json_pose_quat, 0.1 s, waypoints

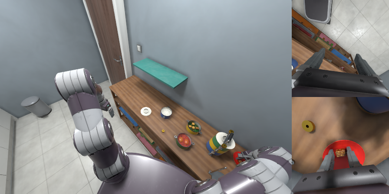R 386 -589 18, 1 -1 -100, 94 35 0, 40. L 322 432 268, 0 0 -100, 0 100 0, 94. Base. Camera 19 24 865, 66 22 -71, 31 -95 0
{"right": {"position": [0.386, -0.589, 0.018], "rotation": [0.005, 0.572, 0.820, -0.001], "gripper": 0.040}, "left": {"position": [0.322, 0.432, 0.268], "rotation": [0.001, 0.000, -1.000, 0.000], "gripper": 0.094}, "base": [0.000, 0.000, 0.000]}

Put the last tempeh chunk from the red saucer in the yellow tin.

{"right": {"rotation": [0.003, 0.575, 0.818, 0.001], "gripper": 0.026}, "base": [0.000, 0.000, 0.001]}
